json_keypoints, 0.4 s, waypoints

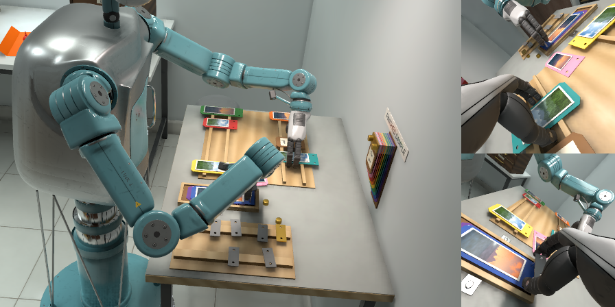R 444 -104 43, -7 9 -99, 11 99 8, 45, tips 15 17 124, 21 77 126, 4 76 125. L 565 102 16, 0 0 -100, -1 100 0, 65, tips 15 -7 125, 21 -87 125, 4 -86 125. Base. Camera 390 -1080 808, 0 83 -56, 100 5 7
{"right": {"points": [452.5, -114.3, 161.9, 440.0, -135.5, 40.1, 447.3, -71.6, 45.3], "thumb": [15.4, 17.4, 123.7], "index": [21.4, 77.3, 125.9], "middle": [4.3, 76.5, 125.3]}, "left": {"points": [565.6, 101.6, 136.1, 564.7, 144.2, 16.2, 565.6, 59.6, 16.0], "thumb": [14.6, -6.9, 124.6], "index": [21.4, -86.8, 125.3], "middle": [3.6, -86.2, 125.1]}, "base": [0.0, 0.0, 0.000]}

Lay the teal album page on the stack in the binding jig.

{"right": {"points": [456.3, -124.8, 159.8, 436.9, -133.6, 37.5, 447.7, -72.0, 47.8], "thumb": [15.4, 18.2, 124.1], "index": [21.3, 76.2, 125.9], "middle": [4.2, 77.0, 125.2]}, "left": {"points": [565.6, 101.6, 136.1, 564.7, 144.4, 16.2, 565.6, 59.4, 16.0], "thumb": [14.8, -6.6, 124.5], "index": [21.4, -86.3, 125.3], "middle": [3.7, -86.4, 125.1]}}
